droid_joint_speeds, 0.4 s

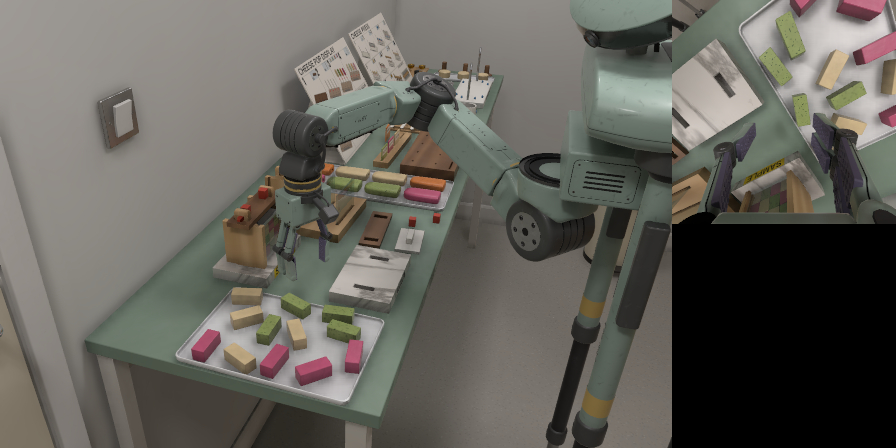R joints 44 110 -78 113 -67 93 -76, 634 120 101, -1 0 -100, 54 84 -1, 71. Torso joints 618. Base. Camera 287 972 694, 28 -83 -49, -95 -32 0

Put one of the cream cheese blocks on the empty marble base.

[-0.55, -0.03, -0.35, -0.53, -0.16, -0.11, 0.35, 0.43, 0.000, 0.000, 0.000, 0.000]
